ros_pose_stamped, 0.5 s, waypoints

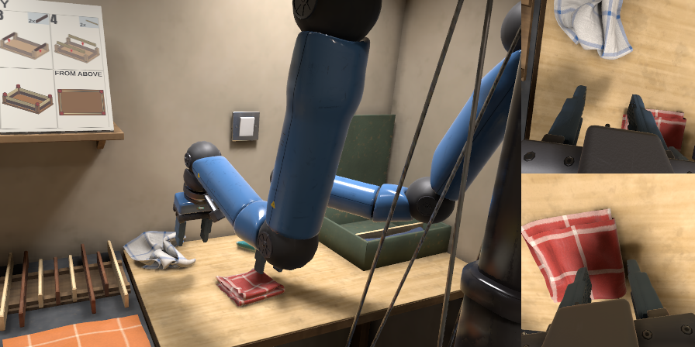R 431 91 49, -1 14 -99, 9 -99 -14, 46. L 522 258 113, 31 0 -95, 0 -100 0, 52. Base. Camera -424 577 549, 85 -45 -26, -45 -89 5
right_pose: {position: {x: 0.4307, y: 0.0911, z: 0.0486}, orientation: {x: -0.996, y: -0.045, z: 0.003, w: 0.072}}
right_gripper: {position: 0.0457}
left_pose: {position: {x: 0.5215, y: 0.2584, z: 0.1135}, orientation: {x: 0.988, y: 0.002, z: 0.156, w: 0.002}}
left_gripper: {position: 0.0519}
base: {forward: 0.0000, left: 0.0000, turn_left: 0.000}

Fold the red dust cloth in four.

right_pose: {position: {x: 0.4310, y: 0.0912, z: 0.0181}, orientation: {x: -0.996, y: -0.045, z: 0.004, w: 0.072}}
left_pose: {position: {x: 0.5217, y: 0.2587, z: 0.1132}, orientation: {x: 0.988, y: 0.002, z: 0.156, w: 0.002}}
base: {forward: 0.0000, left: 0.0001, turn_left: 0.000}
